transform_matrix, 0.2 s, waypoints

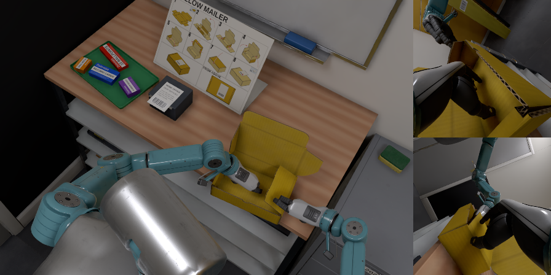R 541 -121 850, 29 60 -74, -30 80 53, 25, tips 15 19 124, 15 74 125, 6 44 74. L 572 14 775, 37 2 -93, -8 100 -1, 48, tips 11 -4 124, 13 -90 125, 7 -44 72. Base. Camera -50 -183 1991, 48 28 -83, 56 -83 4
right matrix: -0.908 -0.299 0.295 0.541 -0.067 0.797 0.601 -0.121 -0.414 0.525 -0.743 0.850; gripper: 0.025; thumb: 0.015 0.019 0.124; index: 0.015 0.074 0.125; middle: 0.006 0.044 0.074
left matrix: -0.925 -0.084 0.371 0.572 -0.080 0.996 0.024 0.014 -0.371 -0.008 -0.928 0.775; gripper: 0.048; thumb: 0.011 -0.004 0.124; index: 0.013 -0.090 0.125; middle: 0.007 -0.044 0.072
base: 0.000 0.000 0.000

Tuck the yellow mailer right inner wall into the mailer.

right matrix: -0.907 -0.297 0.297 0.541 -0.066 0.799 0.598 -0.118 -0.415 0.523 -0.745 0.840; gripper: 0.026; index: 0.015 0.077 0.126
left matrix: -0.930 -0.085 0.357 0.571 -0.078 0.996 0.032 0.017 -0.358 0.002 -0.934 0.765; gripper: 0.049; thumb: 0.015 -0.004 0.124; index: 0.015 -0.090 0.126
